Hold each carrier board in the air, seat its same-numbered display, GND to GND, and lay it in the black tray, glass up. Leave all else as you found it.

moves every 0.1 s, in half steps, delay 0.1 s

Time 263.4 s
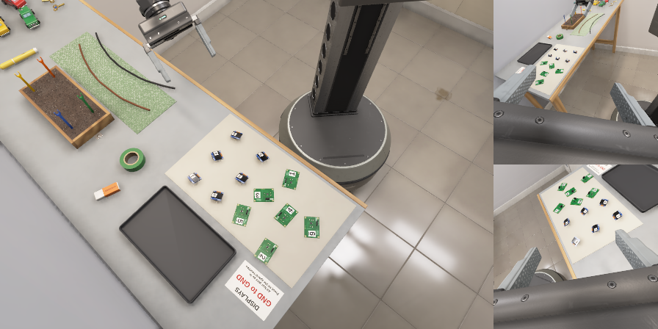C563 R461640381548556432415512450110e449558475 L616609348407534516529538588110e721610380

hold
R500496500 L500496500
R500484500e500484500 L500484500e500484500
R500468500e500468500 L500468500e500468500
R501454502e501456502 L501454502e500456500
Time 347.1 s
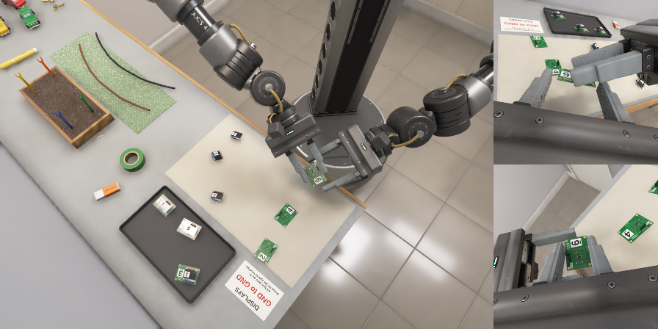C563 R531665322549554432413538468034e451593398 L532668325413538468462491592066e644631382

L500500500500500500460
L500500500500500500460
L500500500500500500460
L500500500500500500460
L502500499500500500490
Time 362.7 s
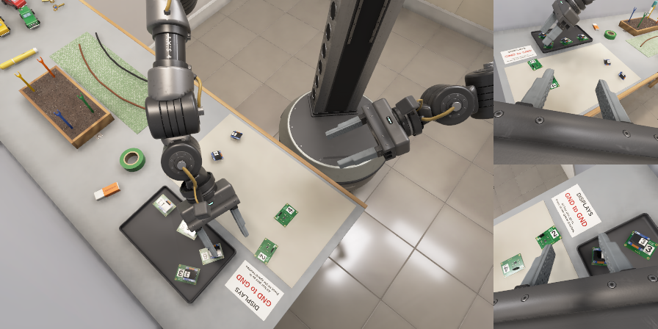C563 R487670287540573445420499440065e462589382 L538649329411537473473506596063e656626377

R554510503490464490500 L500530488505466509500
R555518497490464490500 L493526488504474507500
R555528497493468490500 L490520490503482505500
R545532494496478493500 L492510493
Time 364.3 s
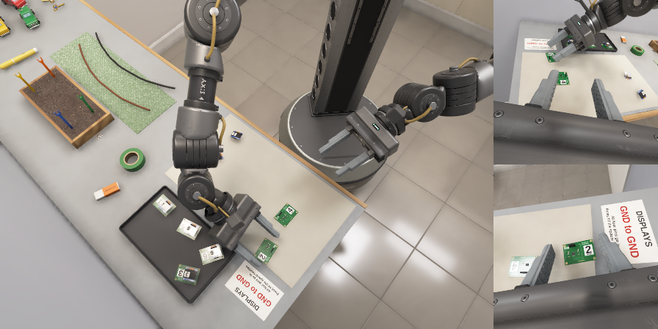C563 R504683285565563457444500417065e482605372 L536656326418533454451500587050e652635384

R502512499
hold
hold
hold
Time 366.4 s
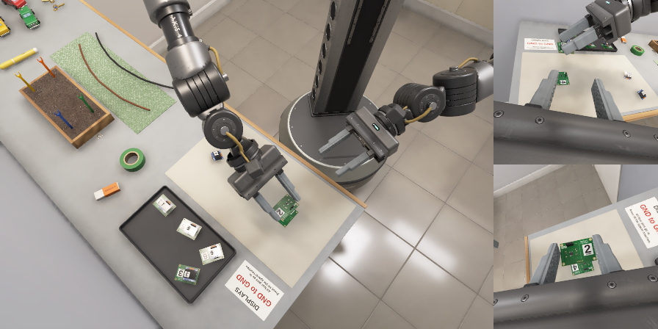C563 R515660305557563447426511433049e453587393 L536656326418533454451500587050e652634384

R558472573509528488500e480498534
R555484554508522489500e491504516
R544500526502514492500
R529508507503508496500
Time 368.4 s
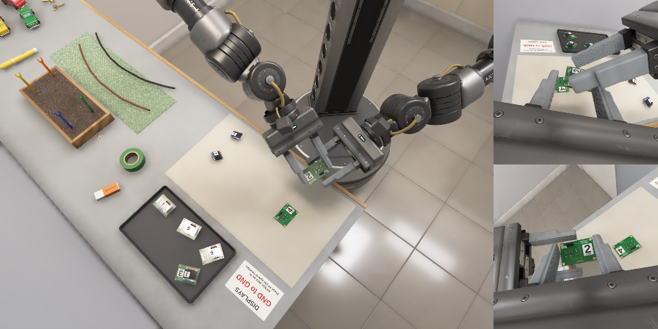C563 R530655320551562439415523452049e450587398 L529659321418533454451499587043e643632383

L502500499500500500464
L502500499
hold
R501500502500500500512
hold
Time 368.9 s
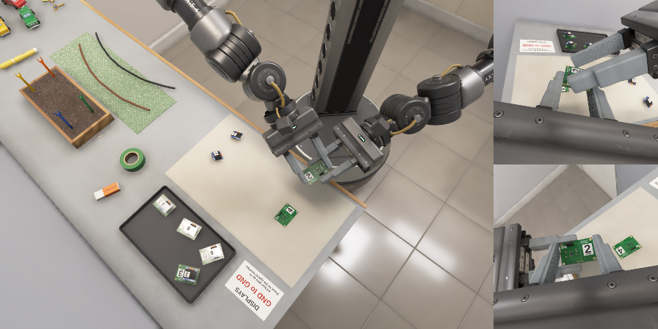C563 R530655319550561439415523452049e450587398 L529659321418533454451499587034e643632383

hold
hold
R504490503497498499500
R511474508494494497500
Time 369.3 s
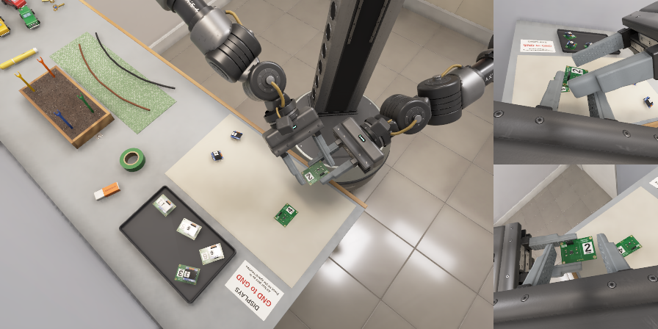C563 R530655320551561439415523452061e450587398 L530659321418533454451499587034e643632383

R523450517489490492481
R537426530484486488500
R538416545478490485500
R533422561475502484500
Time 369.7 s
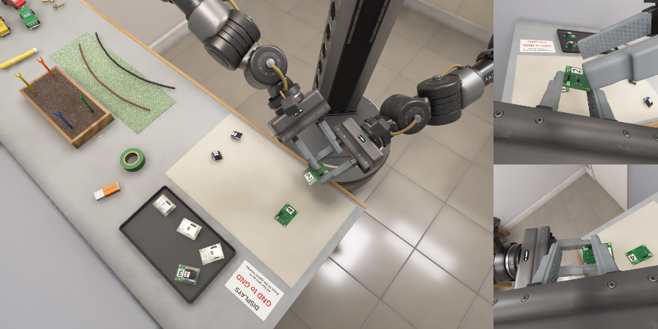C563 R536644324559552438420523444042e448585402 L529659321418533454451499587034e643632383

R518444567475514484500
R502472567477524487500
R486500562482532492500
R476520556486538496500
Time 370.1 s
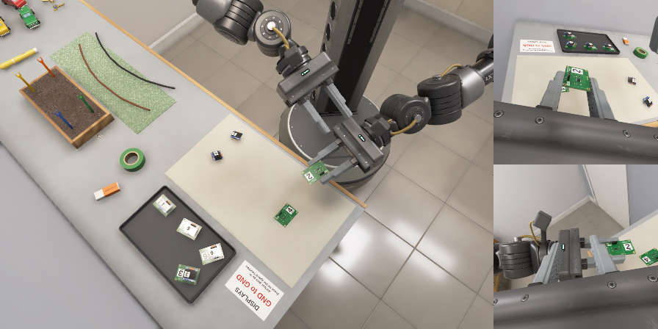C563 R538634339553534422415522452042e444590413 L529659321418533454451499587034e643632383

R466534550490540499500e522590515
R457544546494540501500
R450552543497542504500
R446558543498542505500e548626551
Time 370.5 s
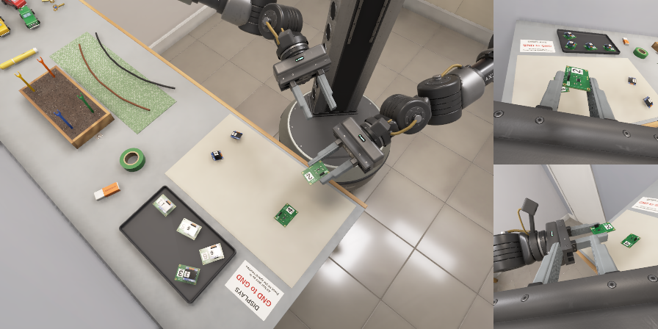C563 R531640348533530411406520472042e447603416 L529659321418533454451499587034e643632383

R439564542501542506500e547618574
R431566540505542509500e546602589
R425570538507542510500e543582591
R421572534510540510500e536560587
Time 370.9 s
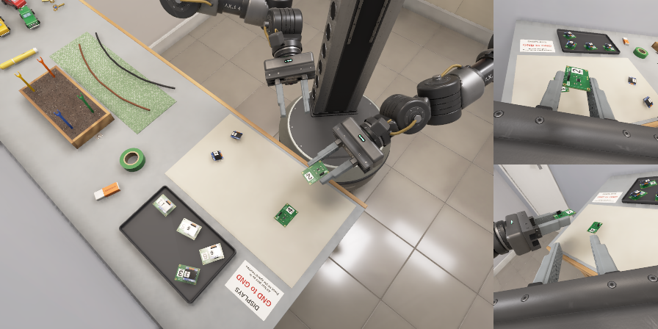C563 R519652356506533406401516499042e455625429 L529659321418533454451499587034e643632383

R414574531512538509500e527540583
R410574526516536509500e517526573
R405574522520532507500e507508562
R402570517523526508500e494492551
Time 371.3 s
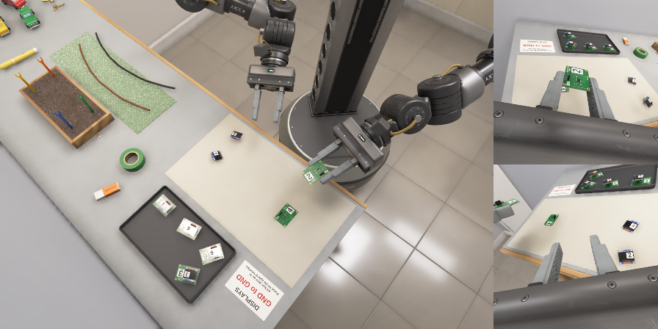C563 R501667361480541411404508525042e460633445 L529659321418533454451499587034e643632383

R414556513522520506500e486482537
R436540508518512504500e486482524
R461522503513508502500e489486513
R483508502
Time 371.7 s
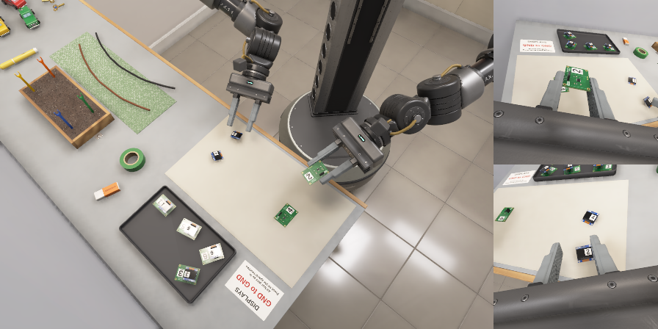C563 R485678363468552421407500538042e458629453 L529659321418533454451499587034e643632383

hold
hold
hold
R500508496
R498516492500498500500
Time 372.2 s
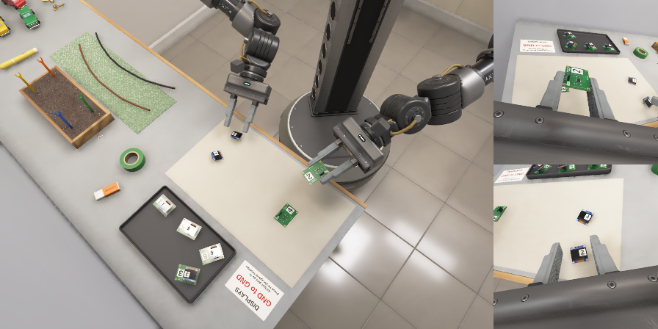C563 R484678363467553422408500538042e458629453 L529659321418533454451499587034e643632383

R496524489
R496526489
R499522494
R501514497
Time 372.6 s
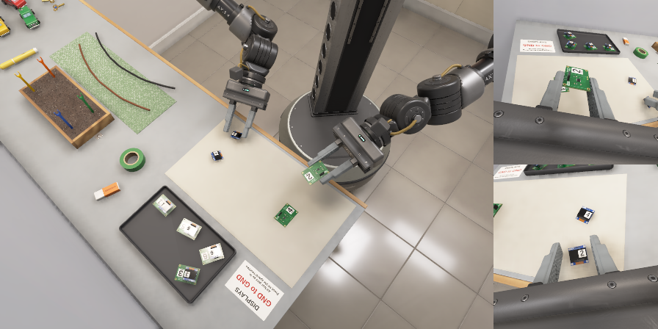C563 R484683361468553421407500537042e458630452 L529659321418533454451499587034e643632383

R500508500
hold
hold
R500498500500500500460
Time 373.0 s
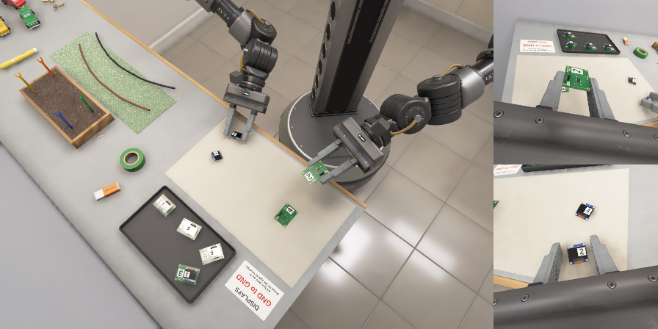C563 R484685361468553421407500537042e458630452 L529659321418533454451499587034e643632383

R502498499500500500460
R502500499500500500460
hold
R500498500500498500500
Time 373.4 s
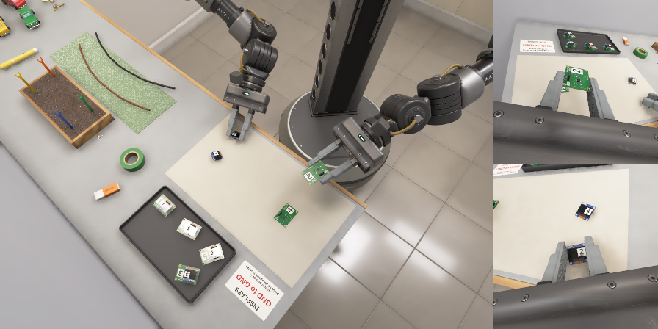C563 R484684361468553421407500537026e458630452 L529659321418533454451499587034e643632383

R500492500501494497500
R501484497502486495500
R506472494505476493500
R510462490509468488500
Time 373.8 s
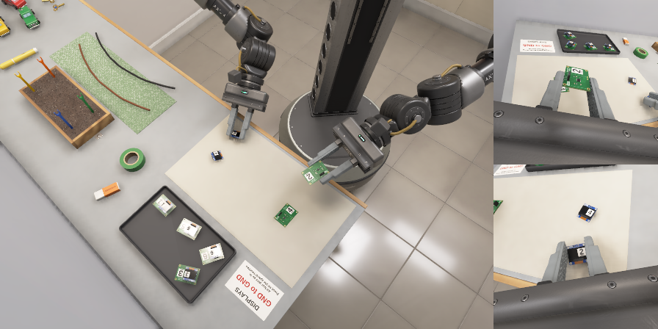C563 R484682360475554420405501531026e451620449 L529659321418533454451499587034e643632383

R518454483511464487500
R527450478514462488500
R537446471515462490500
R542442464515462490500
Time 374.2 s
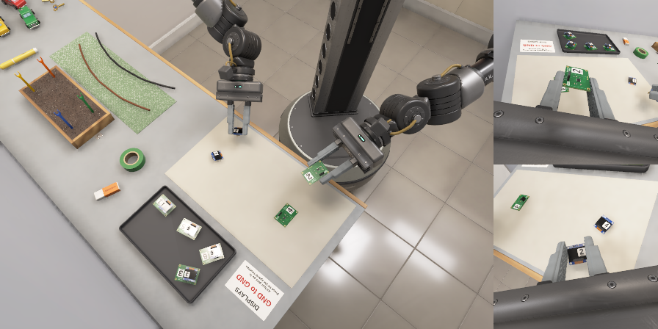C563 R487674357496560420401507511026e441601442 L529659321418533454451499587034e643632383

R552440453515462490500
R560440447516462491500
R567440439517462493500
R569442435515464494500
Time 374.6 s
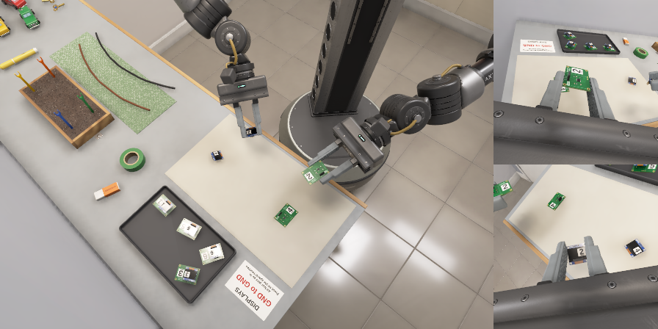C563 R499661347522568430403514483026e438587432 L529659321418533454451499587034e643632383

R574444430513468495500
R577450428512472498500
R583456427511476499500
R584466429511478499500
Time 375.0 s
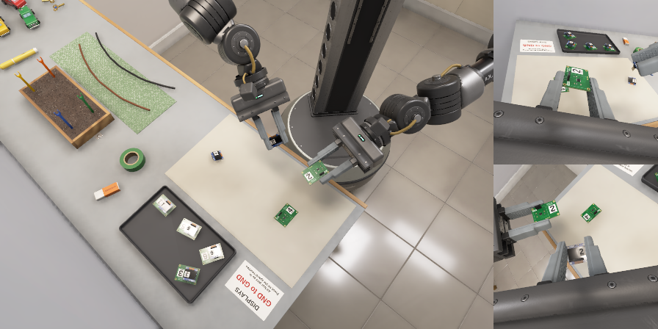C563 R512652334537572441408519465026e443597420 L529659321418533454451499587034e643632383

R581482435509480500500
R572498447507484501500
R551514468
R528522485502496499500
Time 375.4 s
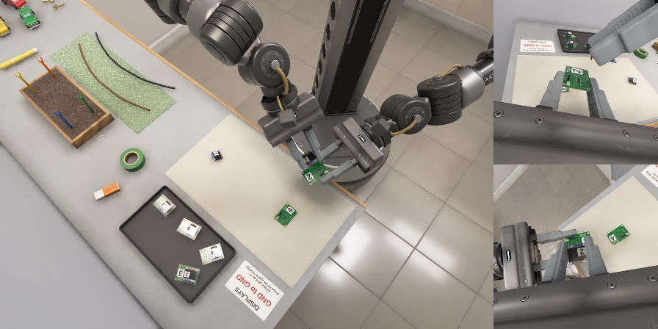C563 R528648321545575452414522454026e456605399 L530659321418533454451499587034e643632383

R510516497
hold
hold
hold
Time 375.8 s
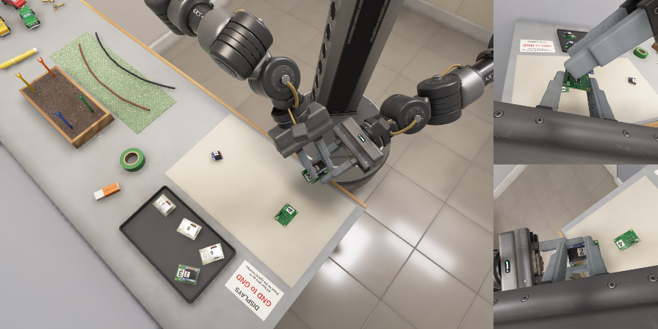C563 R532651319546576454415523453026e459608396 L529659321418533454451499587034e643632383

hold
R501502502499500503500
R501504502497500504500
R503506501
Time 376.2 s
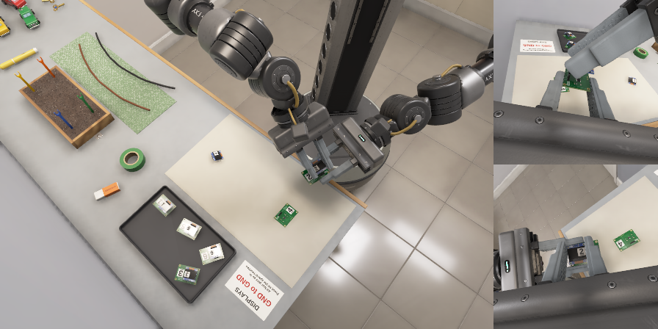C563 R532651319545576453415522452026e459608396 L529659321418533454451499587034e643632383

hold
R500504500
R501504502
R501504502
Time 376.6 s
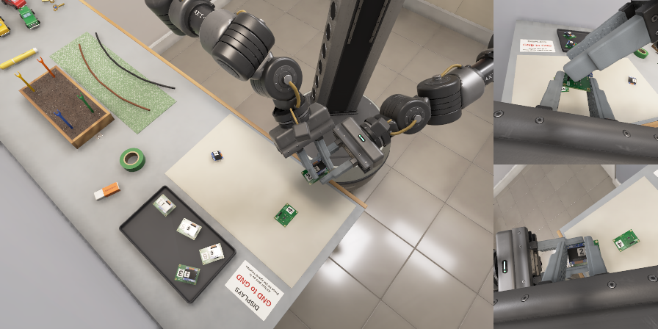C563 R532652319545576453415521452026e459608396 L529659321418533454451499587034e643632383

hold
hold
R501506502
R503510501
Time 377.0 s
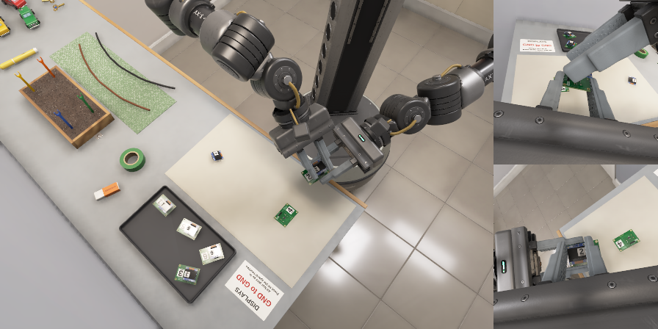C563 R532652319545576453415521452026e459608396 L529659321418533454451499587034e643632383

R504514503
R504518503
R505520504
R505520504
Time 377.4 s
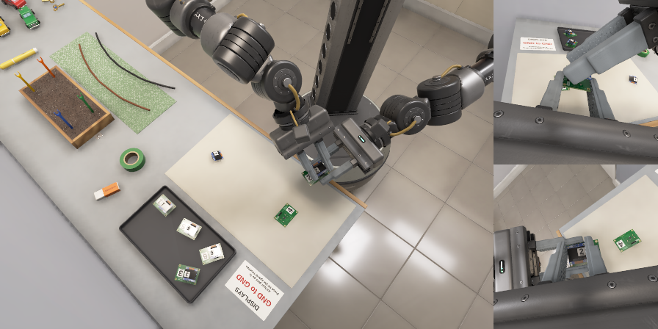C563 R533654319545575452415521452026e460609397 L530660321418534454451499587034e643632383

R503518505
R502512504
R499504503504500503500
R498494501
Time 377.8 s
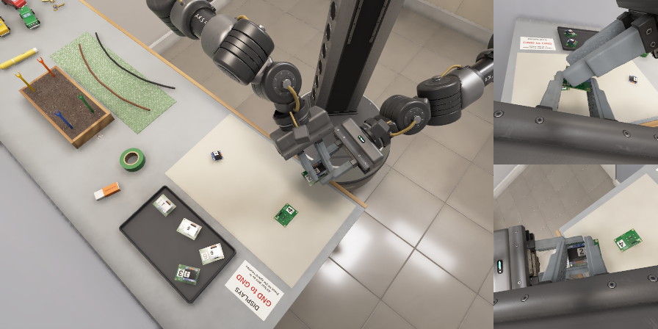C563 R532654319545575452415521453026e460610397 L530660321418534454451499587034e643632383

R500494500
R501498502
R501500502
hold
hold
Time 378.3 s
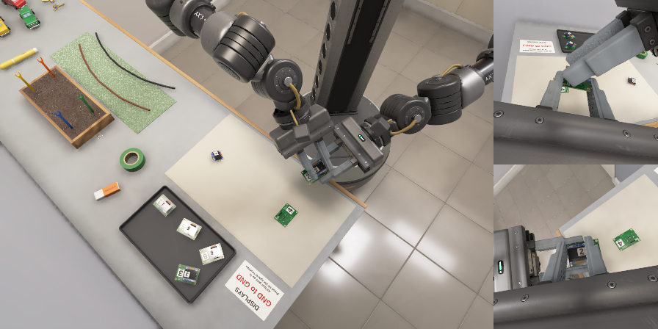C563 R532653319545576453414521453026e460609396 L529658321417533454451499587034e643631383

L502500499500500500514
hold
L502500499
hold
hold
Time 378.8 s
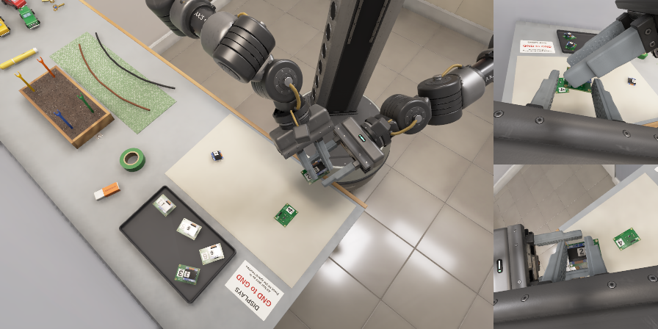C563 R532653319545576453414521453026e460609396 L529658321417533454451499587048e643631383

hold
R495492498
R486478499498502501500
R462468493499506503500 L504498503
R430468481497514504500 L510496506
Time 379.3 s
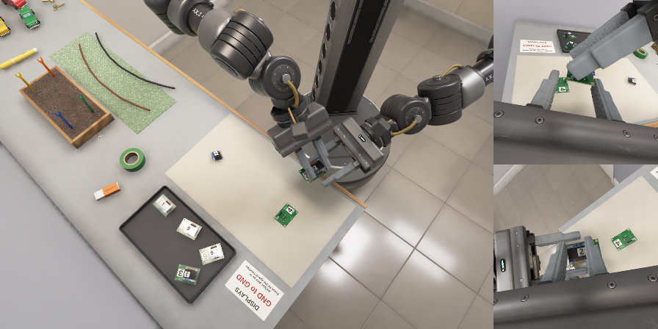C563 R530651319544576452414520453026e459608396 L529659321417533454451499587048e643631383

R408478468498520505500 L520492512
R396492463497524506500 L529488516e536518508
R394506460496524509500 L530488518
R393516458496526509500 L526492515
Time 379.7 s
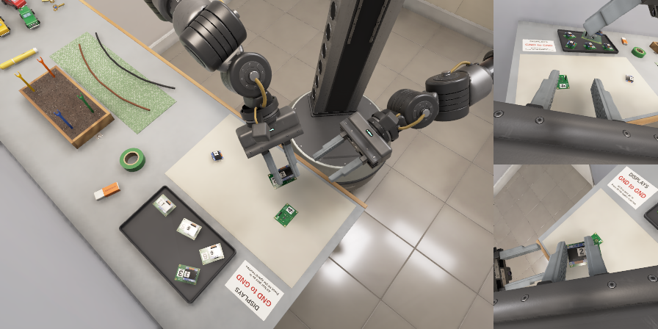C563 R511647313534577446407516466026e454602400 L534657324418533454451499587048e648633383

R394522455496526509500 L514492508
R395526457498526508500 L506498503
R396532456498526508500
R396536456498528508500 L500500500
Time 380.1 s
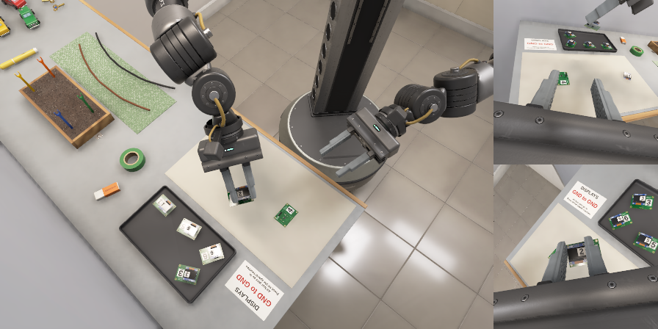C563 R489652304519577439402511483026e452601402 L537656325418533454451499587048e652635384

R399538457499526510500
R402540458499526510500
R404544457499526510500
R405548456499526510500
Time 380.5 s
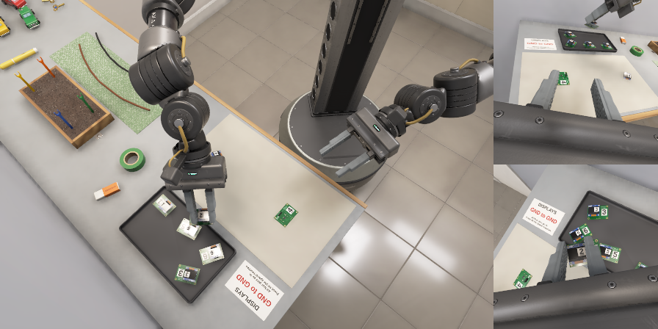C563 R469660295503577437400505501026e454603400 L537656325417533454451499587048e652635384

R411554457500524509500
R415558462500522509500
R434556470499518507500
R460548481498512505500
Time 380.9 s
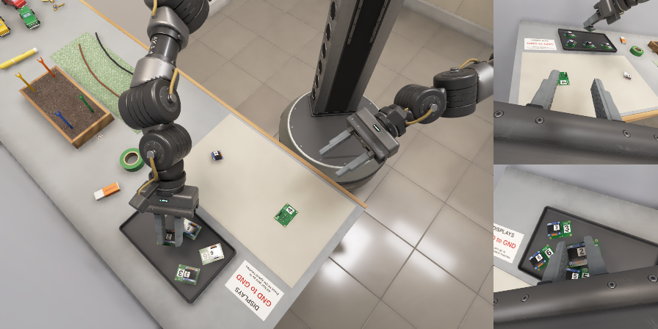C563 R450671287489578438401499517026e460606393 L537656325417533454451499587048e652635384

R481532490499506503500
R494514497
hold
hold
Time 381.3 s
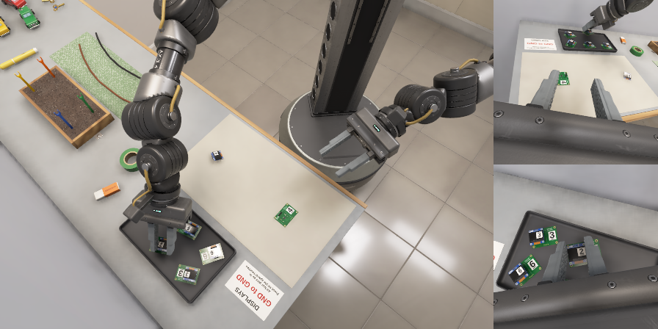C563 R446677285485577438402498520026e465608388 L537656325417533454451499587048e652635384

hold
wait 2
R500508500
R500516500
R502524499
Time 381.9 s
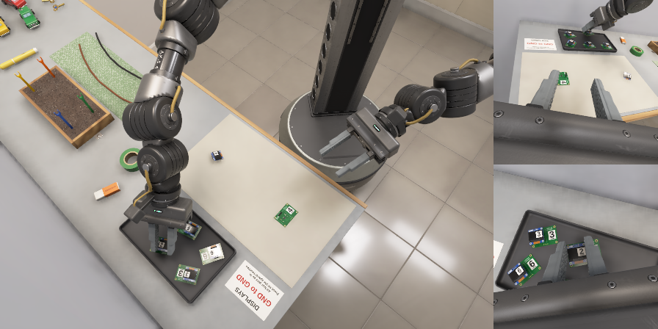C563 R446678285486577438402498520026e466609388 L537656325417533454451499587048e652635384

R500526500
R503520501
R501512502500502500512
R500506500
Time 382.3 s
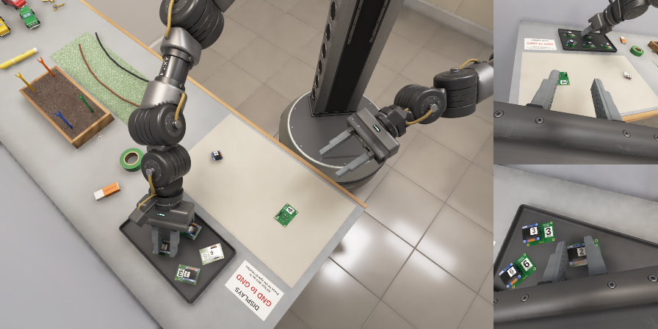C563 R446682285486577438402498520026e468610387 L537656325417533454451499587048e652635384

hold
R500500500
hold
hold
R507484508 L510488506
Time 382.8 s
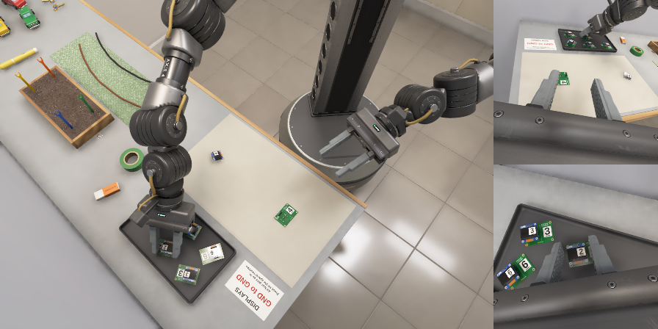C563 R446683285485577438402498521038e468611387 L537656325417533454451499587048e652635384

R517470514498502501512 L523474513
R541456525496508502500 L539452522
R567454534496512500500 L553436530
R585460538496516500500 L562426535
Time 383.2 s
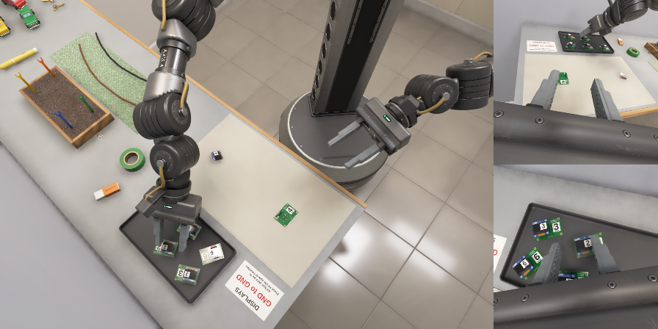C563 R452677288482576438403498525050e463610392 L542649328418533454451499587048e657635384

R594470538496518500500 L565424535
R599480535494520501500 L565424535
R601488534494520501500 L565424535
R601494536494520501500 L565422535
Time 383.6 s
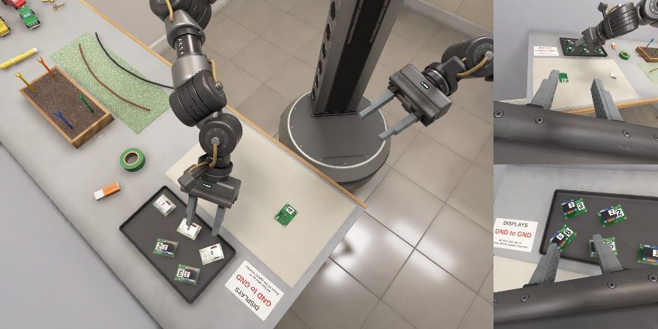C563 R471671296474573437407498537050e460613399 L555633336418533454451499587048e671632382

R601496536494520501500 L565422535
R602500533495522503500 L562424535
R603504530495522503500 L558428532
R603510530495522503500 L546446525
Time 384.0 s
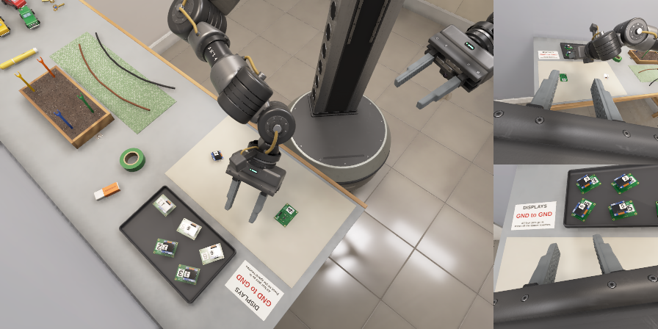C563 R491670304464570439414499551050e467621397 L568618343417533454451499587048e683624378

R602514529495522503500 L530464518
R599522528495522503500 L514482508
R590526524495520503500
R562530514496516505500
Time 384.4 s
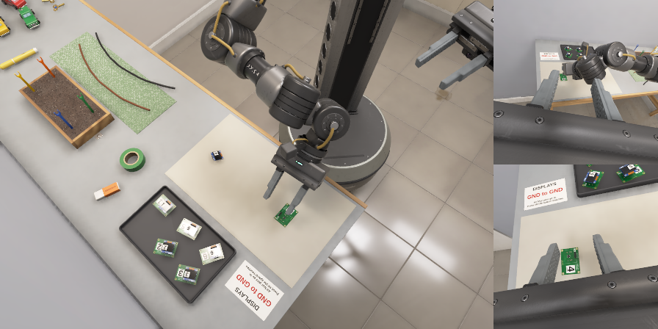C563 R512674309453567442422500563050e483633393 L574611346417533454451499587048e689616375

R534530504497510504500 L500500500
R512518500
hold
R500502500
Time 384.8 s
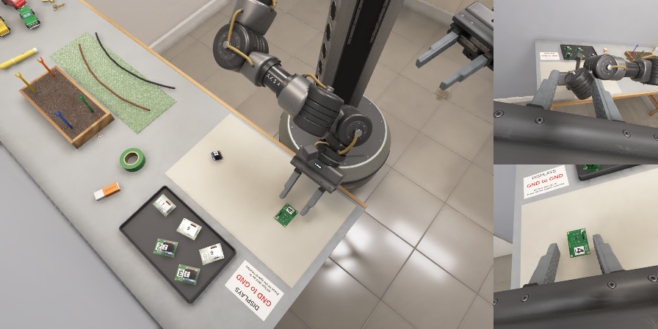C563 R518678311448565444426500568050e490634389 L574611346417533454451499587048e689616375

hold
hold
R499508498
R495516496
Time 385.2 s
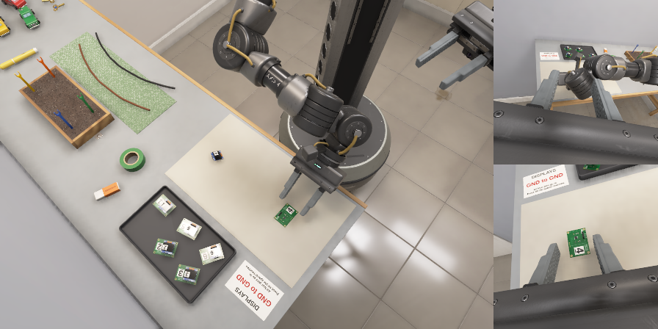C563 R518678310449565444426500568050e490634389 L574611346417533454451499587048e689616375

R492524493
R491528491
R494526494
R498516496
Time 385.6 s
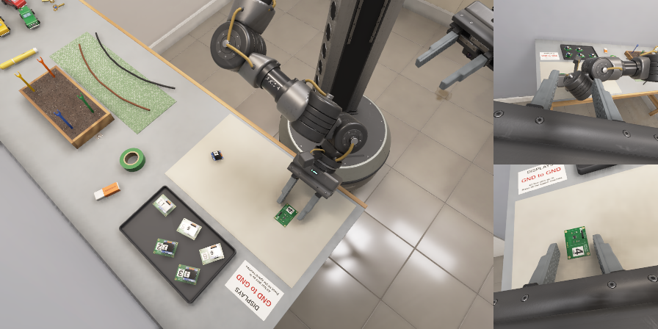C563 R517684309448565444426500568050e489631385 L574611346417533454451499587048e689616375

R500508500
hold
hold
R500502500502500499460
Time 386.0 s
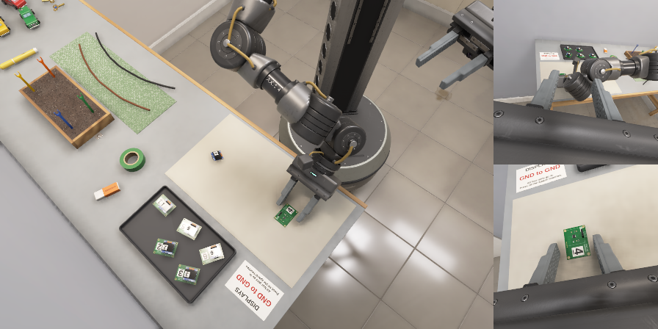C563 R517685309449565444426500568050e489630385 L574611346417533454451499587048e689616375

R500502500502500499460
R500502500500500500460
R500502500500500500490
R498500501500498500490 L499500498
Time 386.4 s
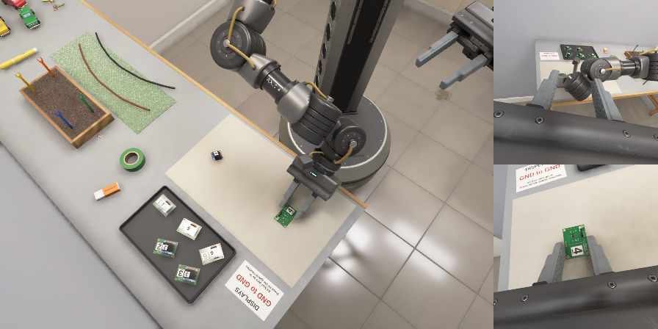C563 R517685309449565444426500568034e489630385 L574611346417533454451499587048e689616375

R498484501500494500490 L491506491499504498500
R498464501500490500500 L480514479499508498500
R498450501499478503500 L464528463497512495500
R496448502497468504500 L450538450496518493503
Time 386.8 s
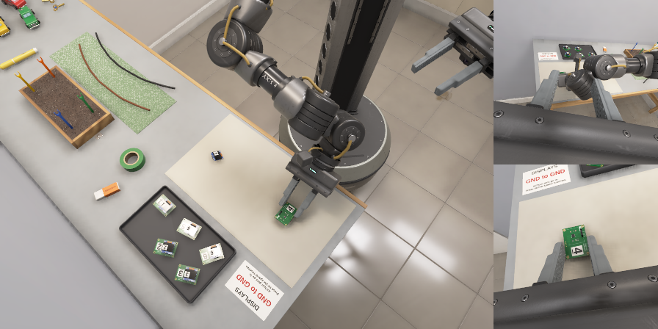C563 R517680309452565441423500563034e488630386 L571613343416534457454500589048e688616375

R496452500496462505500 L441544441495522491500
R497460499496460505500 L438546436495522491500
R497464499497460504500e429398486 L436548437494520494500
R498466501497460504500e433392491 L436548437494520494500
